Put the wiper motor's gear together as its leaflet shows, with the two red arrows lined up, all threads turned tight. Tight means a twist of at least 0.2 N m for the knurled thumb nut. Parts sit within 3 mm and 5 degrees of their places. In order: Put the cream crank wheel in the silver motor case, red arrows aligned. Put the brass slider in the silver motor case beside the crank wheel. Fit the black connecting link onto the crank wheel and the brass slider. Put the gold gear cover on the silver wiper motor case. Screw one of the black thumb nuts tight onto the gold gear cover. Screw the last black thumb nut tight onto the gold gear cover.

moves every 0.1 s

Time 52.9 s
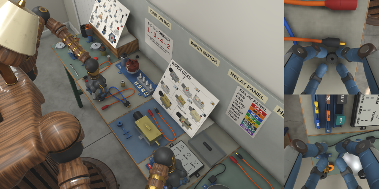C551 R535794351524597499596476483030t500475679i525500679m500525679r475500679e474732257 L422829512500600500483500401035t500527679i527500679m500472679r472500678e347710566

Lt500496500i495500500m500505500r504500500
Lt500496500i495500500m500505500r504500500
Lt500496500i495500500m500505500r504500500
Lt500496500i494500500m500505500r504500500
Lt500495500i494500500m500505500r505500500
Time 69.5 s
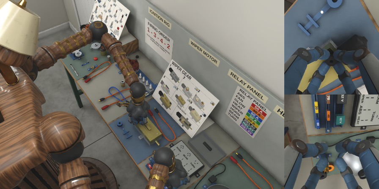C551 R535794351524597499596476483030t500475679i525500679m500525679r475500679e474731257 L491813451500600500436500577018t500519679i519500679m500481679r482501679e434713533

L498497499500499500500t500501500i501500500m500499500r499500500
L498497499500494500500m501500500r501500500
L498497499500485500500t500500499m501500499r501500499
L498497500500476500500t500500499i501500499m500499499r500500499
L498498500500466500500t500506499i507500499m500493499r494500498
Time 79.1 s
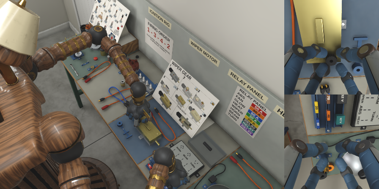C551 R535794351524597499596476483030t500475679i525500679m500525679r475500679e474731257 L491812450499600500488499401034t500527679i526500678m500473679r473500679e432722534

L498500500501452500500e499510500
L498499500500453500500
L499499501500453500500
L499499501500452500500e498512499
L499500500500452500500
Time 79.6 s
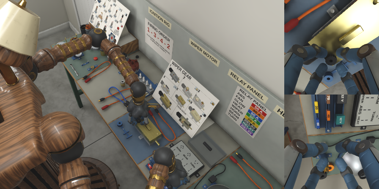C551 R535794351524597499596476483030t500475679i525500679m500525679r475500679e474731257 L491812450499600499572500431034t500527679i526500678m500473679r473500679e431727535

L499500500501452500500
L498499500501453500500
L498499500500453500500e498515498
L498499501500452500500
L499499501501452500500
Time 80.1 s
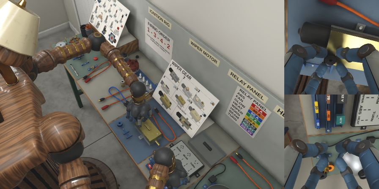C551 R535794351524597499596476483030t500475679i525500679m500525679r475500679e474731257 L491812450500600499599501516034t500527679i526500678m500473679r473500679e429734535

L499500500501453500500
L499500500500453500500
L498500500500452500500
L498500500500452500500e497518496
L498501501501452500500
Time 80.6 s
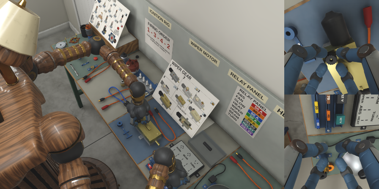C551 R535794351524597499596476483030t500475679i525500679m500525679r475500679e474731257 L491813450500600499547501589034t500527679i526500678m500473679r473500679e427742534

L498501501501453500500t500499500i499500501m500502500r502500500
L498501500500458500500t500495500i496500501m500505500r506500500
L499500500500465500500i495500500m500505500
L499500500500477500500t500495500i494500500m500505500r506500500
L499500500500490500500t500495500i494500500m500506500r506500500
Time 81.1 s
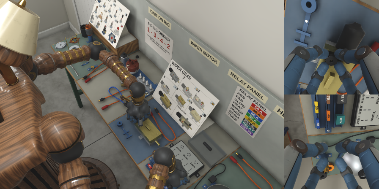C551 R535794351524597499596476483030t500475679i525500679m500525679r475500679e474731257 L491813450500600500477500597024t500522679i522500679m500478679r479500679e426749532

L498500500500505500500t500500499i499500500m500506500r503500500
L498500500500518500500t500496498i492500496m500507497r507500496
L499500500500532500500t500490495i484500491m500514491r516500491
L499500500500542500500t500484492i477500486m501521486r523499486
L499499500500546500500i477501486r522498486
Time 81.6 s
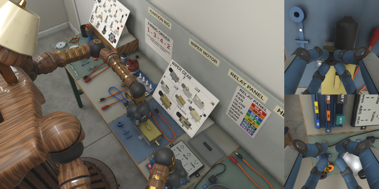C551 R535794351524597499596476483030t500475679i525500679m500525679r475500679e474731257 L491813450500600500510500599019t500520678i520499679m499481679r481502679e427744533

L499499500500547499500i478502487r522497487
L499499500499547499500i478503487m503520488e503489501
L499499500499547500500r521496487
L499499500500547500500i478504487
L499498500500547500500
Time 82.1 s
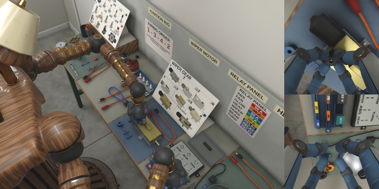C551 R535794351524597499596476483030t500475679i525500679m500525679r475500679e474731257 L490813450500600500589500545018t500519678i520499679m499481678r482501679e429736534

L499499500499547500500
L500499500499546499500m504521487
L499499500499546499500e503492499
L499499500500547500500
L500499499500547500500i479505487r521496487
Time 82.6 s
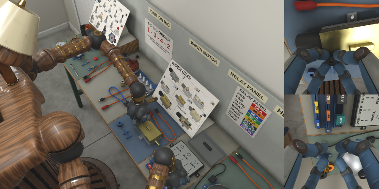C551 R535794351524597499596476483030t500475679i525500679m500525679r475500679e474731257 L490813450499600500591501458018t500518678i519499678m499481678r482501679e431729534

L499499499499547500500
L499499500499547499500
L499499500499547499500
L499498499499547500500e503494498
L499499499500546500500
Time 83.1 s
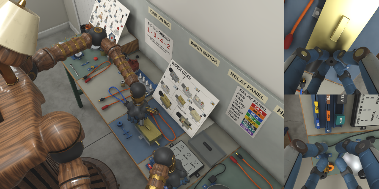C551 R535794351524597499596476483030t500475679i525500679m500525679r475500679e474731257 L490814450499600500523500403018t500518678i519499678m499480679r482500679e432723534

L499499499500546500500
L499499499499547500500t500488493i479506488m506522487r522496487
L499498499499547500500
L499499499499547499500
L499499499499547499500e502497498
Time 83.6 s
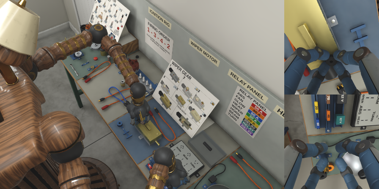C551 R535794351524597499596476483030t500475679i525500679m500525679r475500679e474731257 L490814450499600501445500416018t500518678i519499678m500481678r481500679e433718534

L499499499499547500500
L499499499500547500500
L499499499500547500500
L499499499500547500500
L499499499499547500500
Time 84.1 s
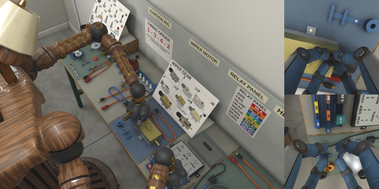C551 R535794351524597499596476483030t500475679i525500679m500525679r475500679e474731257 L490814451500600501400500500018t500519678i519500678m500481678r481503679e434714533

L498499499499547500500r522492486e501499499
L499499499499546500500i479506488r522487486
L499499499499541499500r521483487
L499499499500533499500
L498499499500519500500
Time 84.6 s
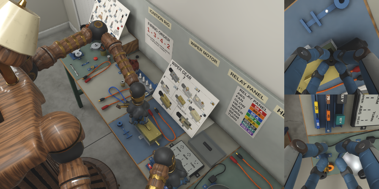C551 R535794351524597499596476483030t500475679i525500679m500525679r475500679e474731257 L491814451500600500430500572019t500519678i520501679m502481678r483505678e434712533

Lt500487492r519485488
hold
hold
L498498498500501500500t500493496i488502494m500513493r511493494
L498498498500502500500t500499500i499500500m500502500r501500500
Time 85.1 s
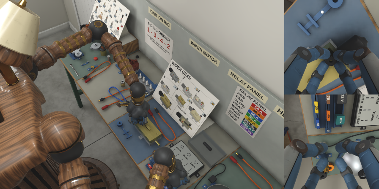C551 R535794351524597499596476483030t500475679i525500679m500525679r475500679e474731257 L490813451500600500435500576019t500519678i520502679m503480679r483503678e434712533

L498497498500500500500t500501500i501499500m500499500r499500500
L498497499500494500500m500500499
L498497499500485500500t500500499i500500499m500500499r500499499
L499497499500476500500t500500499i501500499m500499499r500499499
L499498500500466500500t500505499i505499499m499495500r494498499
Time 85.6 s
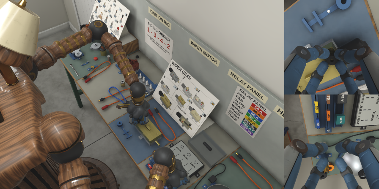C551 R535794351524597499596476483030t500475679i525500679m500525679r475500679e474731257 L491813450500600500421500562024t500522679i522502679m503479678r479504679e434712533

L498499500500458500500t500506500i505499500r493497499
L498500500500455500500i504498501m498496501r494497500e499508501
L498500500500454500500t500501501r497498501
L499499500501454500500r500499501
L499499500501454500500e500508500
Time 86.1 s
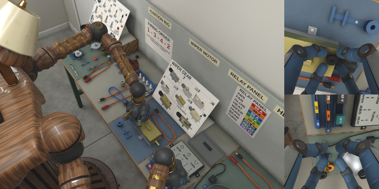C551 R535794351524597499596476483030t500475679i525500679m500525679r475500679e474732257 L490812450499600501402499481034t500527679i527500679m500474679r473501679e434714533

L499500500500454500500
L499499500500454500500r500499500
L499499500500454500500
L498500500500453500500e498510501
L498499501500452500500
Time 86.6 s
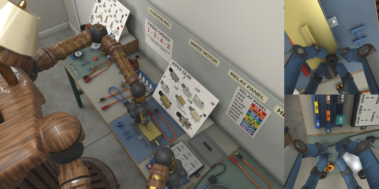C551 R535794351524597499596476483030t500475679i525500679m500525679r475500679e474732257 L490813450499600500454499411033t500527679i527500679m500474679r473500679e433719534

L499499500500452500500
L499500500501453500500
L499500500501453500500e499510500
L499499500500452500500
L498499500500452500500
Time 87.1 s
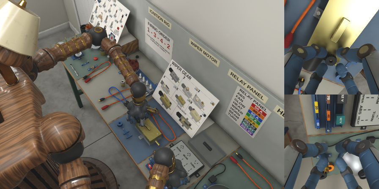C551 R535794351524597499596476483030t500475679i525500679m500525679r475500679e474732257 L491813450499600499543500410033t500527679i527500679m500474679r473500679e432723534

L498499501501453500500e498511500
L499499501501453500500
L499500500500452500500
L498500500500452500500
L498499500501453500500
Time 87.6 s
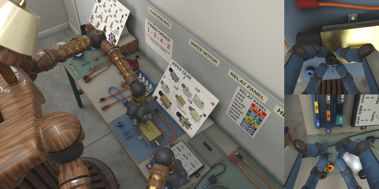C551 R535794351524597499596476483030t500475679i525500679m500525679r475500679e474731257 L491813450499600499596501471033t500527679i527500679m500474679r473500679e430729535

L499499500501453500500e498513499
L499500500500452500500
L499500501500452500500
L498500500501453500500
L498501500501453500500
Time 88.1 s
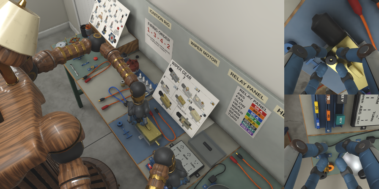C551 R535794351524597499596476483030t500475679i525500679m500525679r475500679e474731257 L491813450500600499575501566033t500527679i527500679m500474679r473500679e429736535

L499501500500455500500t500495500i495500500m500505500r504500500e497517497
L498500500500461500500r505500500
L498500501500471500500t500495500i494500500m500506500r505500500
L499500501500484500500t500495500i494500500m500506500r505500500
L499499500500497500500t500495500i494500500m500506500r505500500
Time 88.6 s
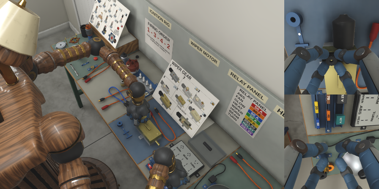C551 R535794351524597499596476483030t500475679i525500679m500525679r475500679e474731257 L491813450500600499521501598022t500521679i521500680m501479680r479500679e427742534

L499500500500512500500t500500499i499500499m499501499r505500500
L499501500500526500500t500495497i493500496m499508496r506500497
L499501500500539500500t500484491i477501486m500523486r521500487
L499500500500546499500t500474484i463501475m501536475r533499476
L499499500500548499500t500471481i458502469m502541469r539498470
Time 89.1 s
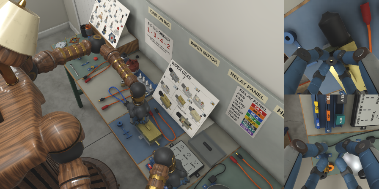C551 R535794351524597499596476483030t500475679i525500679m500525679r475500679e474731257 L491813450500600500569501572017t500518678i519498679m499482679r482501678e428737534

L499499500500548500500r538498471
L499499499499547500500i460504470m504541469e504490499
L499499499499547499500
L499499499499547499500
L499499499500546499500
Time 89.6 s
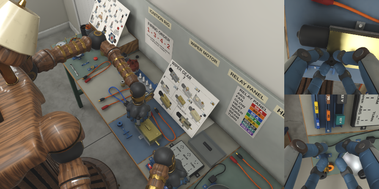C551 R535794351524597499596476483030t500475679i525500679m500525679r475500679e474731257 L490814450499600499599501489016t500518678i518498678m498482679r482501678e430730535

L499499499500546500500i460505470m505541469r538496470
L499499499499546500500
L499499499499546500500e501496500
L499499499499546499500
L499499499499546500500i460506470m506541469
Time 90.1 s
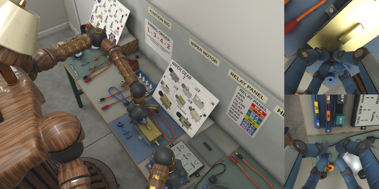C551 R535794351524597499596476483030t500475679i525500679m500525679r475500679e474731257 L490814450499600500555501416016t500517678i518498678m498482679r482501678e432725534

L499499499499546500500
L499499499499546500500
L499499499499546500500
L499499499499546500500i460507470m510541469r538495470
L499499499499545500500
